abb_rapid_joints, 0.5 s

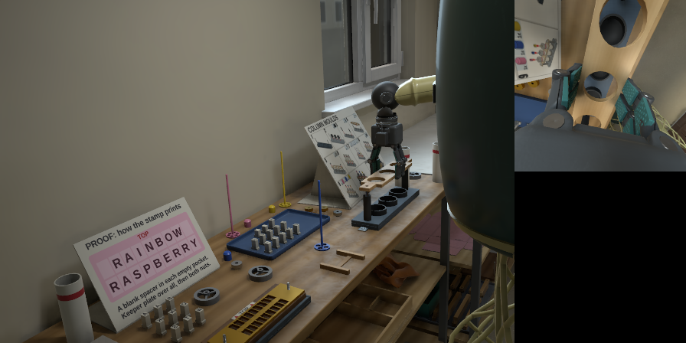R joints 125 116 42 119 69 83 -67, 386 -649 126, 0 0 -100, -98 22 0, 65. Torso joints 801. Camera 140 784 558, 42 -87 -27, -91 -41 -8
MoveAbsJ [124.7,116.4,41.7,119.0,68.9,83.5,-67.2], vmax, fine, tool0;
g_MoveTo 65.2;
Set_torso [801.2];

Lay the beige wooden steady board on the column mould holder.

MoveAbsJ [125.2,116.0,38.8,117.6,68.0,81.0,-67.1], vmax, fine, tool0;
g_MoveTo 53.9;
